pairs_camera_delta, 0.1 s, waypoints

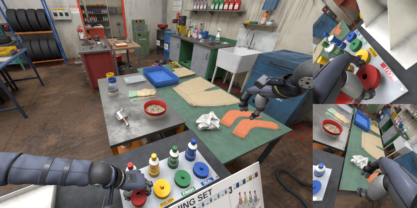R 343 31 509, 0 81 58, -4 -58 81, 32, tips 15 23 124, 24 71 126, 6 71 125, -10 41 66, -22 40 60. L -74 371 557, 0 82 57, -95 18 -25, 61, tips 15 -9 125, 24 -85 126, 7 -85 125, -10 -41 60, -21 -40 54. Base. Head 0 35. Camera 1539, 0 -82 -57

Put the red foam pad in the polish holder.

R: position x=+0 y=+0 z=+0 rotation rx=-0.1 ry=-0.6 rz=-0.6 grip=-1 thumb thumb_x=+0 thumb_y=+1 thumb_z=+0 index index_x=+0 index_y=+0 index_z=+0 middle middle_x=+0 middle_y=+0 middle_z=+0 little little_x=+0 little_y=+0 little_z=+0 | L: position x=+0 y=+3 z=+2 rotation rx=-0.1 ry=+0.2 rz=-0.1 grip=-15 thumb thumb_x=+1 thumb_y=-5 thumb_z=+0 index index_x=-1 index_y=+4 index_z=+0 middle middle_x=+0 middle_y=+2 middle_z=+0 ring ring_x=+0 ring_y=+0 ring_z=+0 little little_x=+0 little_y=+0 little_z=+0 | base forward=+0 left=+0 turn_left=+0.0 | head pan=+0.1 tilt=+0.0
